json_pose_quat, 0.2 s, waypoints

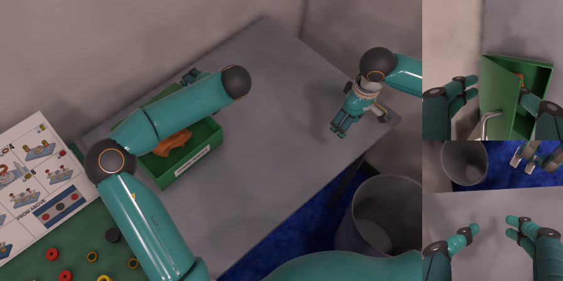R 487 -200 151, 0 2 -100, -49 87 2, 41, tips 0 -29 145, 12 28 146, -12 28 147. L 624 176 208, 53 34 -78, -65 -43 -63, 48, tips 0 34 146, 12 -31 146, -12 -31 147. Base. Camera 4 190 1042, 49 -3 -87, -17 -98 -6
{"right": {"position": [0.487, -0.200, 0.151], "rotation": [0.000, -0.253, 0.967, 0.010], "gripper": 0.041, "thumb": [0.000, -0.029, 0.145], "index": [0.012, 0.028, 0.146], "middle": [-0.012, 0.028, 0.147]}, "left": {"position": [0.624, 0.176, 0.208], "rotation": [0.290, -0.829, 0.451, -0.161], "gripper": 0.048, "thumb": [0.000, 0.034, 0.146], "index": [0.012, -0.031, 0.146], "middle": [-0.012, -0.031, 0.147]}, "base": [0.000, 0.000, 0.000]}

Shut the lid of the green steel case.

{"right": {"position": [0.487, -0.199, 0.151], "rotation": [-0.001, -0.254, 0.967, 0.009], "thumb": [0.000, -0.030, 0.145], "index": [0.012, 0.029, 0.146]}, "left": {"position": [0.599, 0.160, 0.152], "rotation": [0.301, -0.823, 0.451, -0.168], "gripper": 0.045, "thumb": [0.000, 0.032, 0.145], "index": [0.012, -0.031, 0.147]}}
